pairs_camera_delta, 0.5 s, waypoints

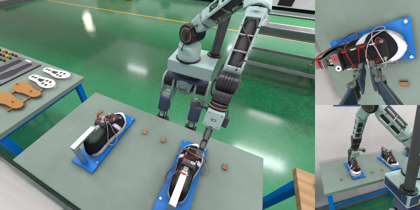R 176 179 624, -23 91 34, 40 -23 89, 12. Base. Camera 698, 2 -71 -71

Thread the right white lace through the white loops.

position x=+15 y=+20 z=+0 rotation rx=-0.1 ry=+0.1 rz=+0.0
